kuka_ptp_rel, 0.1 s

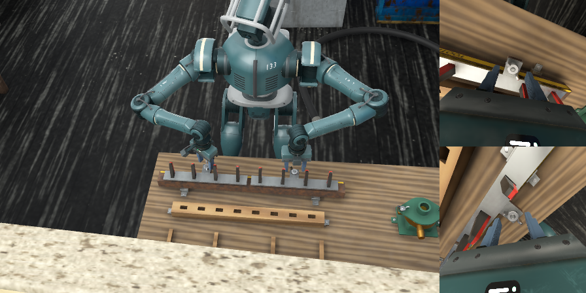R joints 69 48 -72 117 -102 98 102, 397 -181 106, 0 0 -100, -58 -81 0, 50. L joints 96 48 -105 118 -91 79 -104, 392 179 106, 0 0 -100, -11 99 0, 55. Torso joints 376. Base. Camera 1462 128 1589, -61 -14 -78, -14 99 -7

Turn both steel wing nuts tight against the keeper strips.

R: PTP_REL {A1 1.69, A2 0.12, A3 1.32, A4 0.53, A5 2.24, A6 1.78, A7 0.57}
R: GRIP(59.3)
L: PTP_REL {A1 1.61, A2 0.74, A3 1.34, A4 0.76, A5 1.96, A6 1.75, A7 -0.13}
L: GRIP(59.7)
